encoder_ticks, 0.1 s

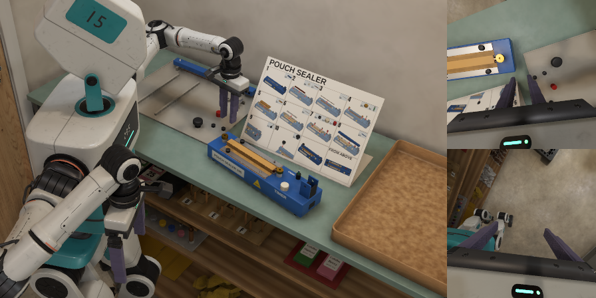R joints 160 78 -117 125 -53 116 -127, 260 -340 265, 0 0 -100, 0 -100 0, 128. L joints 84 88 -73 116 -86 99 84, 351 428 105, 0 0 -100, -83 55 0, 32. Torso joints 346. Base. Camera 581 -1134 1250, -12 77 -63, 98 18 3
3867,2937,720,3474,1446,3363,598,128,3003,3051,1213,3368,1075,3178,3009,32,346,0,0,2048

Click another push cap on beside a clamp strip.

3871,2930,723,3465,1452,3367,597,128,2990,3153,1186,3389,1070,3139,2929,32,340,0,0,2048
